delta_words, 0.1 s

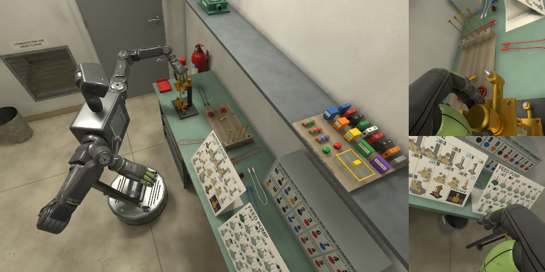R -252 908 436, 0 100 0, 100 0 -6, 96, tips 15 -12 123, 21 106 124, 4 106 125, -13 107 122, -28 104 102. L -137 1001 1250, 3 100 0, -78 2 63, 33, tips 16 -22 124, 23 -70 125, 7 -70 125, -10 -43 56, -22 -42 51. Base. Camera 2114, 3 80 60, 100 -4 0

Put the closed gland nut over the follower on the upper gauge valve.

R right 0 tipaway 0t500500500 L down 3 away 1 tipaway 0 close 13t500501500i500499500m500499500r499500501l501500500 B500500500
